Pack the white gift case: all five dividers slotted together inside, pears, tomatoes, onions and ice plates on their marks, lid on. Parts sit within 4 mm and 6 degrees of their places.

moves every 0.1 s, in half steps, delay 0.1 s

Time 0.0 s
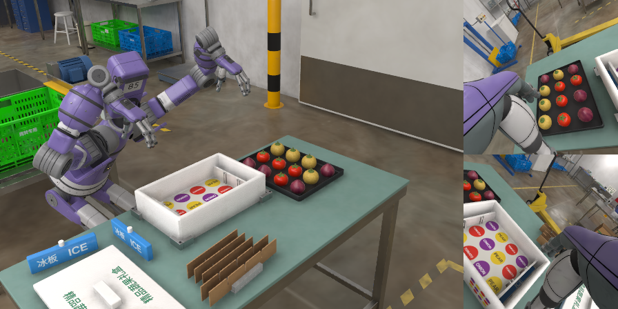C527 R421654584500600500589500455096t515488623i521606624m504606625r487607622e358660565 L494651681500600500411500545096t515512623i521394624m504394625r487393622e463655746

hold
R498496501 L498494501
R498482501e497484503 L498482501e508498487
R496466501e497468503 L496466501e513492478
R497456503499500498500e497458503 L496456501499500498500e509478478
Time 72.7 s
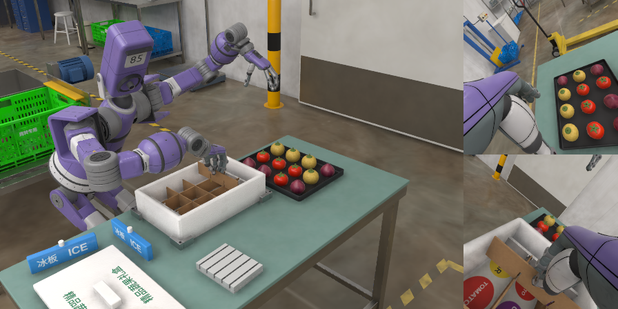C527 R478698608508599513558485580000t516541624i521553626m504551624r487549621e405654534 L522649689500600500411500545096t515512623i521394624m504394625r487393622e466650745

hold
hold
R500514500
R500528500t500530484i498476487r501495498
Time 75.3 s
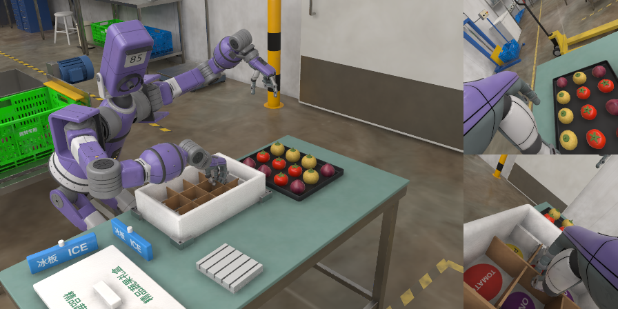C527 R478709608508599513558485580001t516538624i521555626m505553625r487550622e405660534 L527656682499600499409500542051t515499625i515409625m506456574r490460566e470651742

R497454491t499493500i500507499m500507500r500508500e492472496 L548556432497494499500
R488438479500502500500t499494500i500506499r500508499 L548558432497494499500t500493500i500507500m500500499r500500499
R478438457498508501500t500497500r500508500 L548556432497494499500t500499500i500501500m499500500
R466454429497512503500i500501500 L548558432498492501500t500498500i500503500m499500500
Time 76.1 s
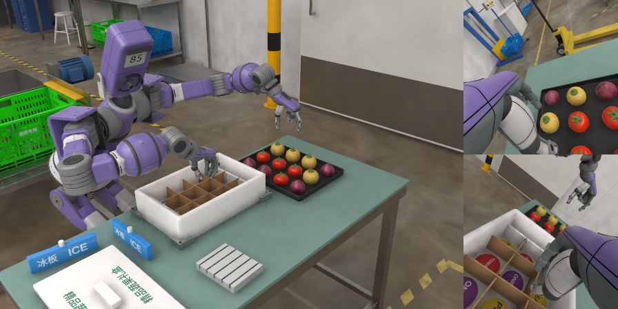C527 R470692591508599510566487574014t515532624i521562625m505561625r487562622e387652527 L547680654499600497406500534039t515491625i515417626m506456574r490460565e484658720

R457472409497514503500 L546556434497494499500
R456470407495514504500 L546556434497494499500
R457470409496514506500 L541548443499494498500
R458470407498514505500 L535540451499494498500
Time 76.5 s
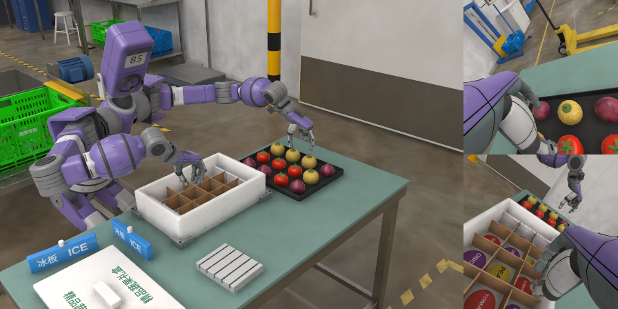C527 R459684568506600507575491566015t515532624i521562625m504562625r487562622e371652525 L559694638499600495404500529040t515491625i515416626m506456575r490460566e489661704

R456470407497514503500 L529532462
R457470409495514504500e453494506 L520524474499498498500
R457470409495516504500 L511514483499498498500
R456470407497516503500 L505506492
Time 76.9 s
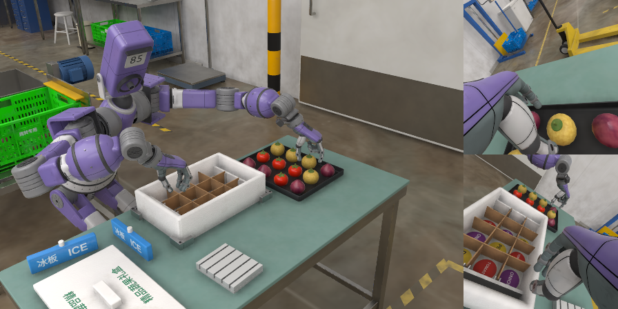C527 R450678548504600504581494558014t515532624i521562625m504562625r487562622e360652526 L565701629500600495403501526040t515491625i515416626m506456575r490460566e490664692

R457470409497514503500
R458470413495514504500
R463474422495512504500
R469478432497510503500
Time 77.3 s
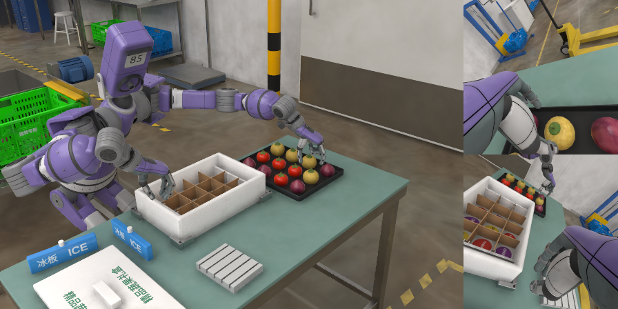C527 R440671528502600502588497548014t515532624i521562625m504562625r487562622e353652527 L566702628500600495403501526040t515491625i515416626m506456575r490460566e490664691

R474482446499508503500
R481486460499506503500
R489492476499504503500
R497498491
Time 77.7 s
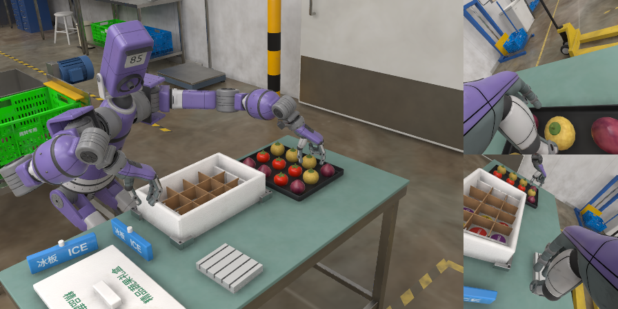C527 R435667516501600501590499543014t515532624i521562625m504562625r487562622e353651527 L566702628500600495403501526040t515491625i515416626m506456575r490460566e490664691

R499500498
hold
hold
L499516498498500501500
L500534494
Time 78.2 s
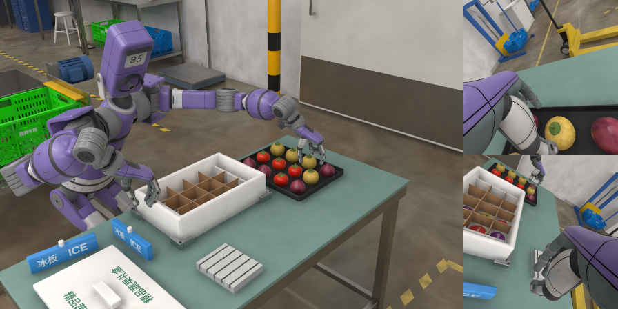C527 R434667515500600500591500542014t515532624i521562625m504562625r487562622e353651527 L566702628500600495403501526040t515491625i515416626m506456575r490460566e490664691

L500546494
L499550496
L500540500
L500528500
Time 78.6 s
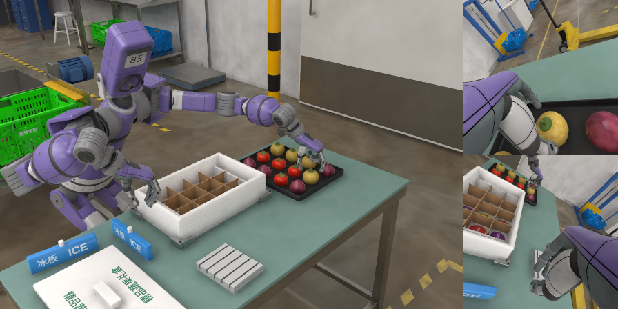C527 R434667515500600500591500542014t515532624i521562625m504562625r487562622e353651527 L566711627500600494403501526040t515491625i515416626m506456575r490460566e490668690

hold
L500504500
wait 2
Lt500496500i500505500
hold
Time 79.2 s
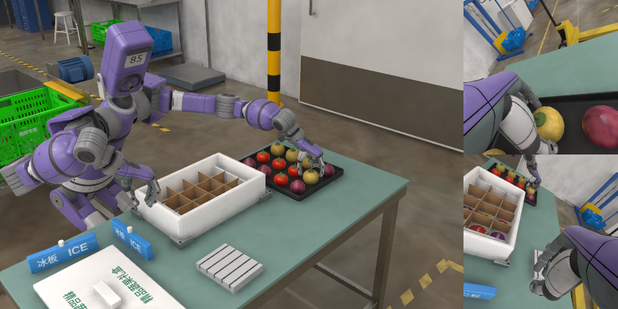C527 R434667515500600500591500542014t515532624i521562625m504562625r487562622e353651527 L566714627500600494403501526040t515491625i515416626m506456575r490460566e489670690

Li500505500
Lt500497500i500505500
Lt500497500i500505500
Lt500496500i500505500
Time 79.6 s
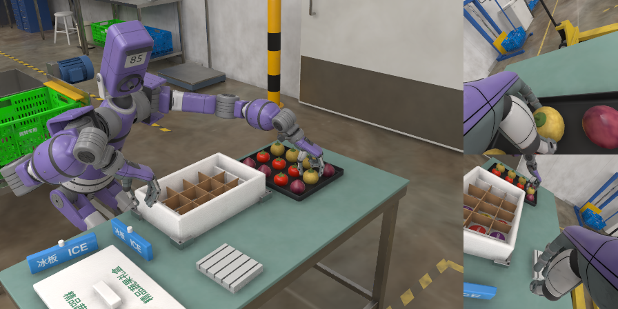C527 R434667515500600500591500542014t515532624i521562625m504562625r487562622e353651527 L566714627500600494403501526033t515487625i515422626m506456575r490460566e489670690

Lt500500499i500501500
Lt500496499i500505499m500500499r500500499
Lt500491499i500509498m500500497r500500497
Lt501488499i501511498
Lm500500497r500500497
Lt500488498i501512498m500500497r500500497
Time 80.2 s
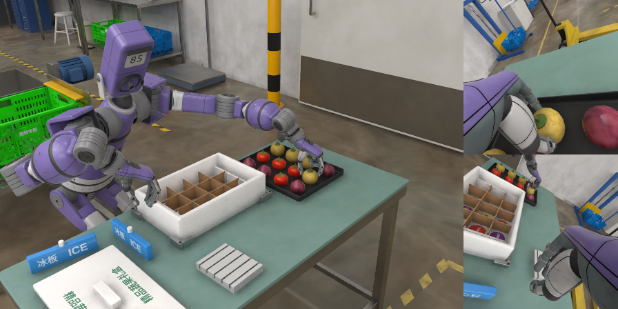C527 R434667515500600500591500542014t515532624i521562625m504562625r487562622e353651527 L566714627500600494403501526029t515485624i515426625m506456573r490460564e489670690

L500496500m500500497r500500497
L500490500m500500497r500500497
L500478500m500500497r500499497e499486504
L498466501e503478503
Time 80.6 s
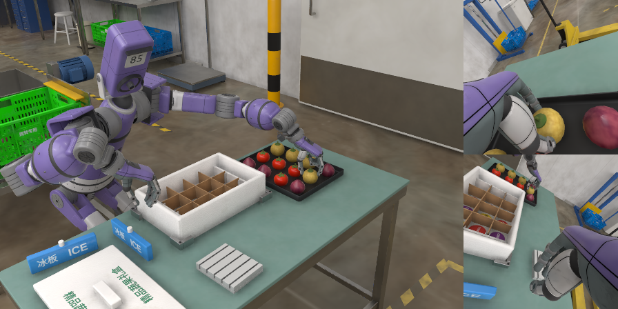C527 R434667515500600500591500542014t515532624i521562625m504562625r487562622e353651527 L566713627500600494403501526028t515484624i515426625m506456568r490460560e489670690

L495448498500502500500t501488499m500500497r500499498e503472503
L487426494500504500500
L471412491500508500500m500500497r500499498
L453410487500514500500
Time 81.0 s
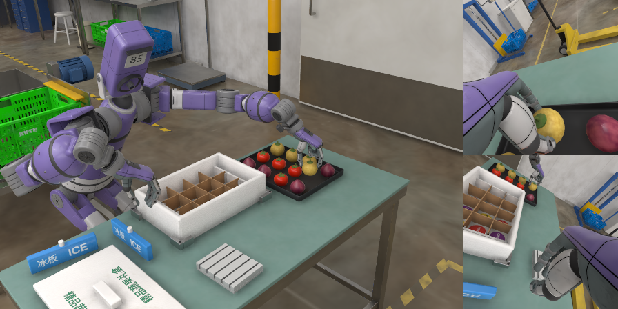C527 R434667515500600500591500542014t515532624i521562625m504562625r487562622e353651527 L565702626500600494404502527028t515484624i515427625m506456565r490458557e490664691

L434422481500520500500m500499499r500499499
L416442475501526502500
L405466473501530502500e497488533
L398484471500532500500
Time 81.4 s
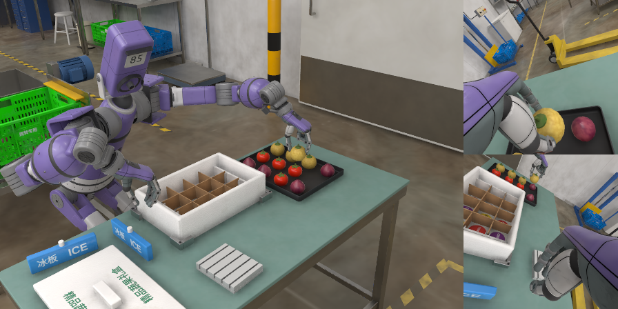C527 R434667515500600500591500542014t515532624i521562625m504562625r487562622e353651527 L551686622499600494409502540028t515484624i515426625m506455563r490457556e490659697

L394498470501532502500
L393506469501532502500
L395510468501532502500
L392512467499534503500
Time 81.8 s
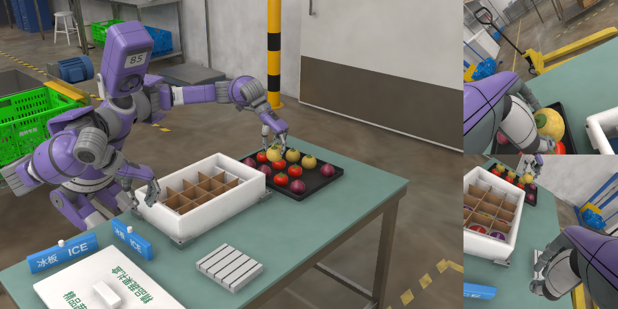C527 R434667515500600500591500542014t515532624i521562625m504562625r487562622e353651527 L531684617499600495419502558028t515484624i515426625m506455563r490457556e489659703

L393512469499534503500
L395510468501534502500e501502496
L395510468501532502500
L393510469501532502500
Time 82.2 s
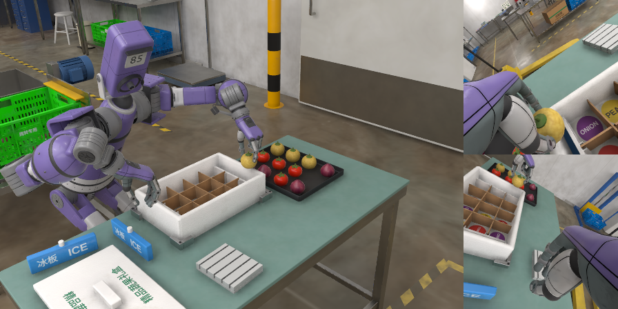C527 R434667515500600500591500542014t515532624i521562625m504562625r487562622e353651527 L506686609497600495438502578028t515484624i515426625m506455563r490457556e489661703

L393510469501532502500
L397508469501532502500
L395508468501532502500
L395508468498534501500e502502459
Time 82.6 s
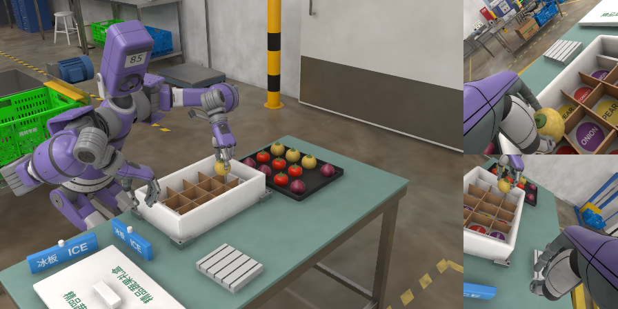C527 R434667515500600500591500542014t515532624i521562625m504562625r487562622e353651527 L483689602496600497458501591028t515483624i515426625m506455563r490457556e490663697

L393508469498534501500e501500449
L395508470500532500500e500502442
L395510468501532502500e495504434
L399508468501532502500t500489498i502512498e493502432
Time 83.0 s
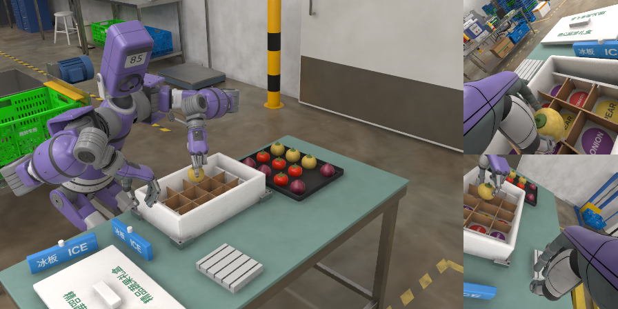C527 R434667515500600500591500542014t515532624i521562625m504562625r487562622e353651527 L460691596495600498482502598028t515483624i515426625m506455563r490457556e490663686

L408508474500528500500
L422510479500524500500
L443514482498518501500
L469524490501510502500
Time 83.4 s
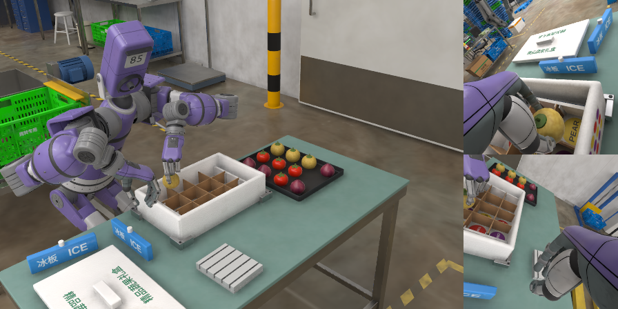C527 R434667515500600500591500542014t515532624i521562625m504562625r487562622e353651527 L440692590495600499503501600028t515484624i515427625m506455563r490457556e488664672

L486522497
hold
L500502500498500501500
hold
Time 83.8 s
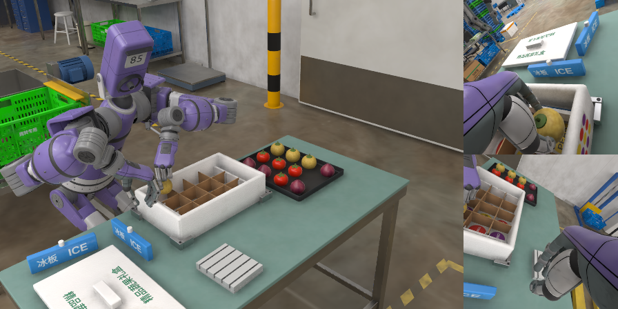C527 R434667515500600500591500542014t515532624i521562625m504562625r487562622e353651527 L435696588494600500507501600028t515484624i515427625m506455563r490457556e487666669

hold
L499512496
L498526494
L497538497
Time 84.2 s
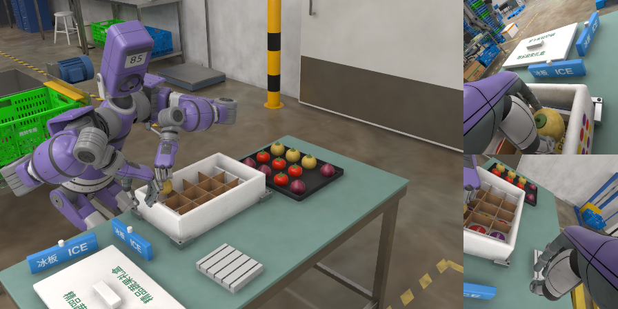C527 R434667515500600500591500542014t515532624i521562625m504562625r487562622e353651527 L435697588494600499507502600028t515484624i515427625m506455563r490457556e487667669

L500542500
L500540500
L500532500
L500524500
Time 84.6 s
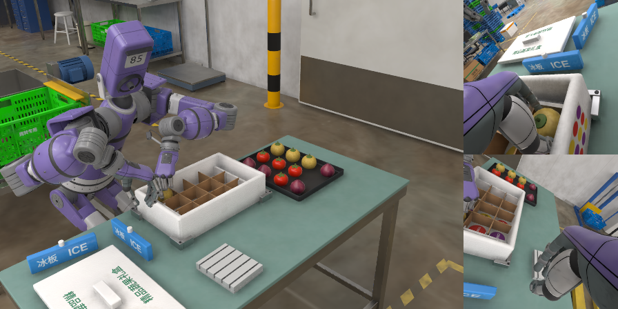C527 R434667515500600500591500542014t515532624i521562625m504562625r487562622e353651527 L435705588494600499507501600028t515484624i515427625m506455563r490457556e487673670

L500520500
L500510500
hold
L500502500
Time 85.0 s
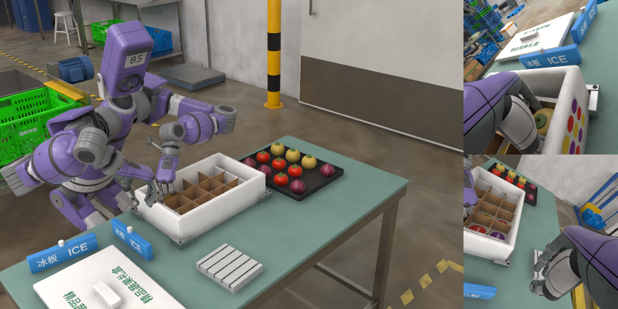C527 R434667515500600500591500542014t515532624i521562625m504562625r487562622e353651527 L435710587494600499508502600028t514484624i516427625m506455563r490457556e486676671

hold
Lt501491499i500508499
Lt500497500i500503500
L500500500t500501500i500499500
Lt500501500i500499500
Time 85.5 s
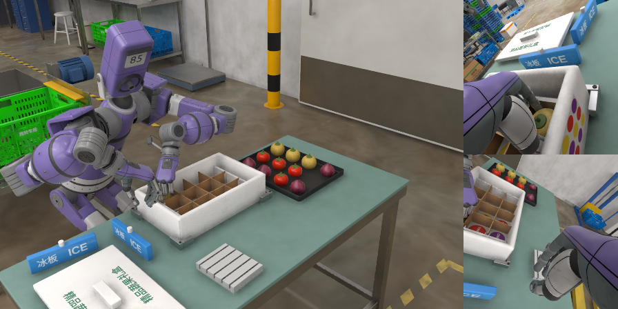C527 R434667515500600500591500542014t515532624i521562625m504562625r487562622e353651527 L435710587494600499508502600029t514485624i515427626m506455563r490457556e486676671

L500498500t500502500i500498500
L500492500t501502500i500497500
L500484500
L500472500i500498500e502476495
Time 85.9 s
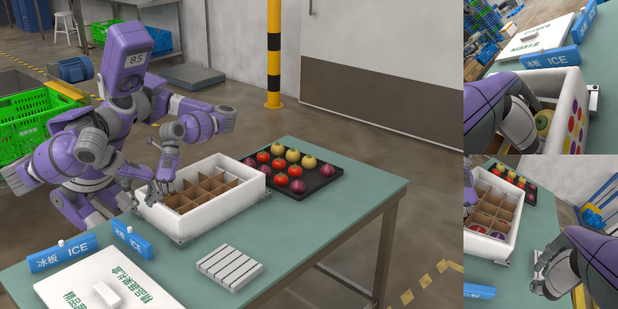C527 R434667515500600500591500542014t515532624i521562625m504562625r487562622e353651527 L435709587494600499508501600032t513487624i516425626m506455563r490457556e486675670

L500460500e504466494
L503438501
L509422507t501499500i500498500m500501504r500501504
L529428528t501498500m500500506r500501505
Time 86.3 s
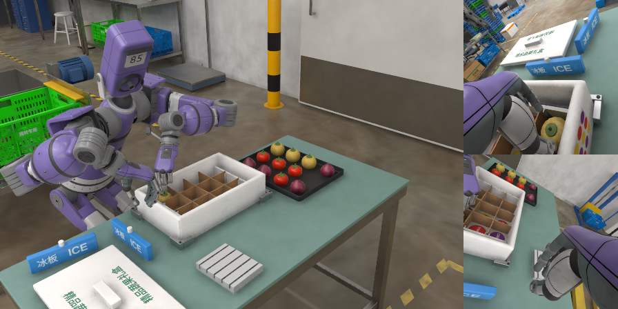C527 R434667515500600500591500542014t515532624i521562625m504562625r487562622e353651527 L435700588494600499507502600033t514488624i516423626m506455563r490457556e487669669

L553446551500498500500m500500506r500501505
L571472566m500500506r500501505
L578494574501498497500m500501505r500501505
L578506576
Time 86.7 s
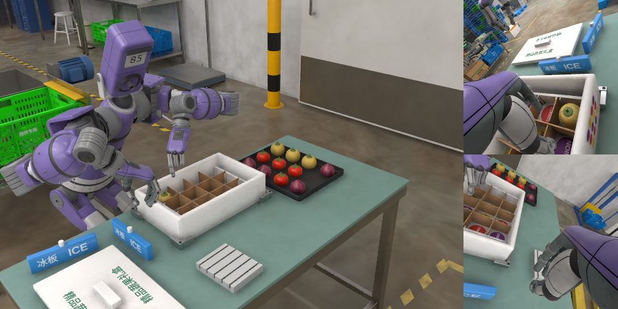C527 R434667515500600500591500542014t515532624i521562625m504562625r487562622e353651527 L447689599494600498506502600032t515486624i516422626m506456572r490459563e490663682

L578506574e492506613
L580504573500498500500m500500501
L580504573
L577506572
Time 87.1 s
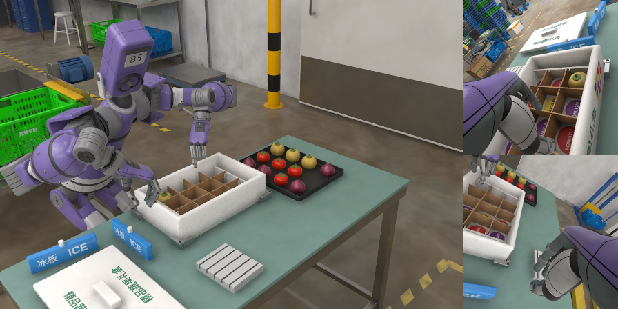C527 R434667515500600500591500542014t515532624i521562625m504562625r487562622e353651527 L464690615495600498505502600032t515486624i516422626m506457574r490459566e488665706

L580506575502498499500
L578506576
L580504575502498499500
L580504575
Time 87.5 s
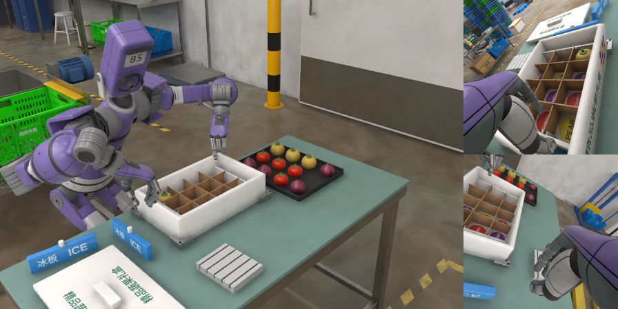C527 R434667515500600500591500542014t515532624i521562625m504562625r487562622e353651527 L479691630496600498504502600032t515486624i516422626m506457574r490459566e481666725

L580506575500498500500
L577506572e473490542
L580504575501498497500
L580504573501498497500
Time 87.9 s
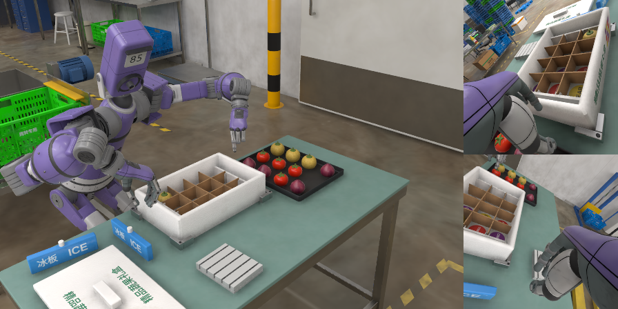C527 R434667515500600500591500542014t515532624i521562625m504562625r487562622e353651527 L498692648496600498503502600032t515486624i516422626m506457574r490459566e474665736

L580506575502498499500
L578504574500498500500
L578504574
L578506576502498499500
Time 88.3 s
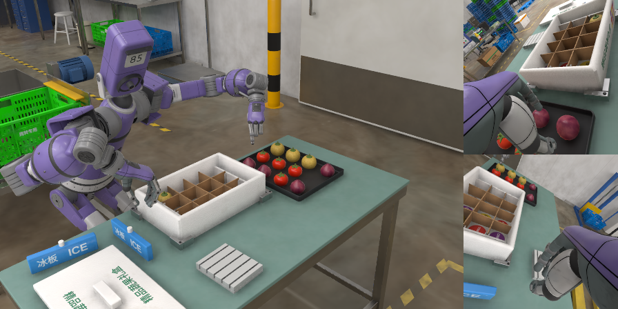C527 R434667515500600500591500542014t515532624i521562625m504562625r487562622e353651527 L515693664496600497501503600032t515486624i516422626m506457574r490459566e471665740

L580504575
L579504571501498497500e515494482
L570506564
L557518552502498499500
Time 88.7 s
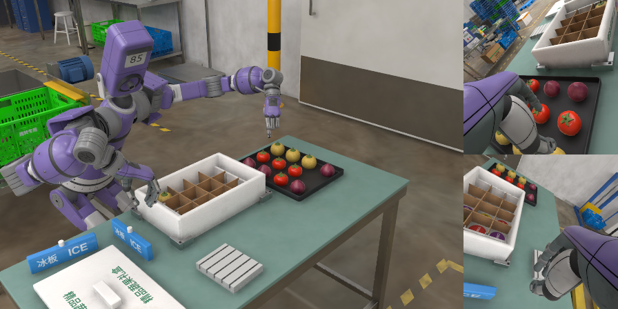C527 R434667515500600500591500542014t515532624i521562625m504562625r487562622e353651527 L530694678496600497500503600032t515486624i516422626m506457574r490459566e473665737

L538530535502498499500
L521536518
L506532506
L500520500
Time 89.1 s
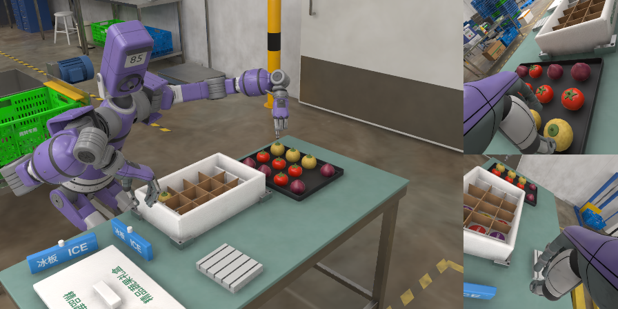C527 R434667515500600500591500542014t515532624i521562625m504562625r487562622e353651527 L539700687496600498499502600032t515486624i516422626m506457574r490459566e476666733

hold
hold
hold
L502516495t500505500i499494500
L505534492
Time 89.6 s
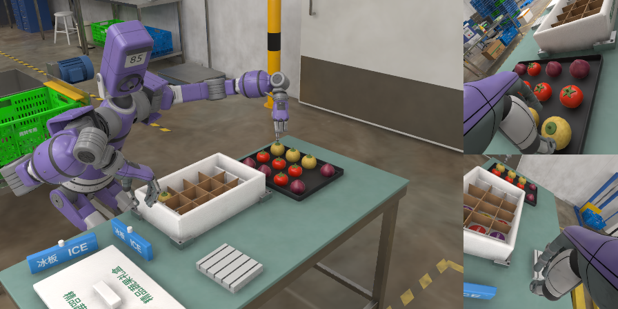C527 R434667515500600500591500542014t515532624i521562625m504562625r487562622e353651527 L539702687497600498499502600032t515486624i516422626m506457574r490459566e476667734

L504546492
L503548497i500499500
L502538499
L500526500
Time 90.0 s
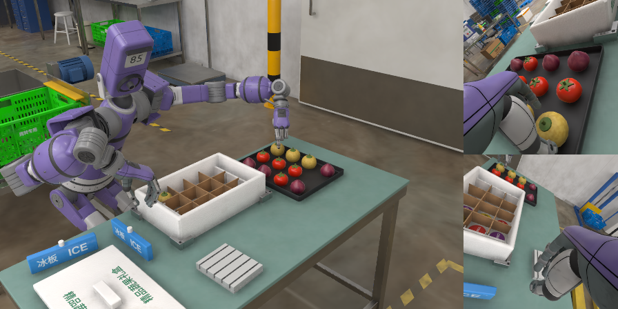C527 R434667515500600500591500542014t515532624i521562625m504562625r487562622e353651527 L540711686497600498499502600039t515490624i515416626m506457574r490459566e476670733

L500514500
L500504500
hold
hold
Lt500497500i500502500
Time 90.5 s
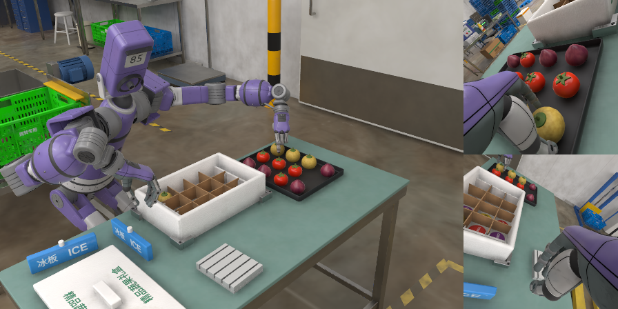C527 R434667515500600500591500542014t515532624i521562625m504562625r487562622e353651527 L540714686497600498499502600040t515491624i515416626m506457574r490459566e476671733

Lt500495500i500504500
Lt500495500i500505500
Lt500496500i500505500
Lt500497500i500505500
Lt500497500i500505500
Lt500501500i500501500
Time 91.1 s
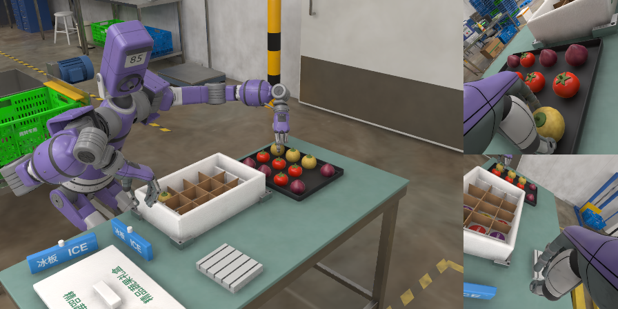C527 R434667515500600500591500542014t515532624i521562625m504562625r487562622e353651527 L540714686497600498499502600031t515485624i515423626m506457574r490459566e476671733

Lt501496499i501505499m500500499
Lt501491499i501509499m500500497r500500497
Lt501488498i501511498
Lt500489499m500500497r500500497
Lt500487498i501512498m500500497r500500497
Lm500500497
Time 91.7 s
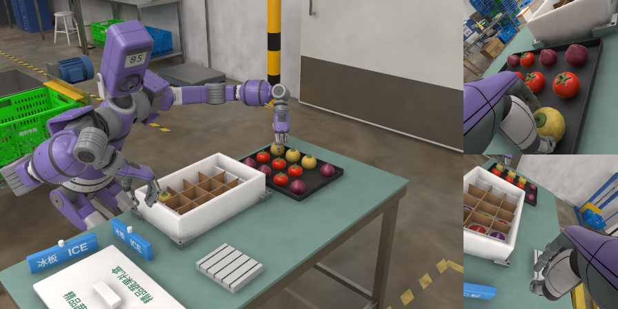C527 R434667515500600500591500542014t515532624i521562625m504562625r487562622e353651527 L540714686497600498499502600028t515484624i515425625m506457571r490459562e476671733

L500494500m500500497r500500497
L500484500t501488499m500500497r500499497
L500472500
L499460498m500500497r500499498
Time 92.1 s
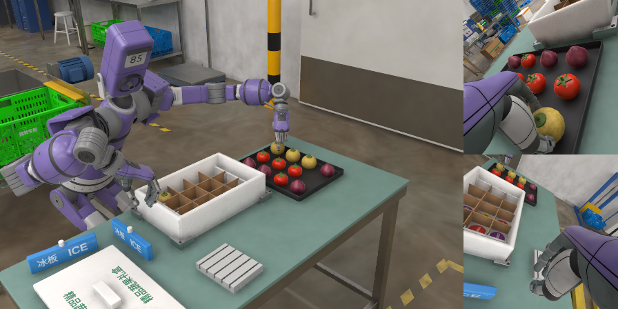C527 R434667515500600500591500542014t515532624i521562625m504562625r487562622e353651527 L540712686497600498499502600027t515483624i515425625m506457567r490459558e476671733

L495440493e499472504
L489422487m500499498r500499498e501468504
L478412474
L468414458
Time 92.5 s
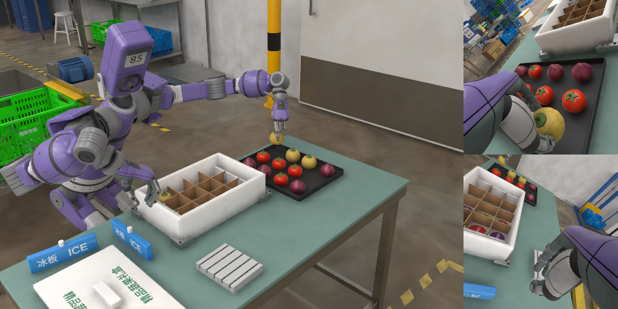C527 R434667515500600500591500542014t515532624i521562625m504562625r487562622e353651527 L539701684497600498499502600027t515483624i515425625m506456564r490458557e476666733

L454428444
L444446433500500500500
L437466425
L435484421
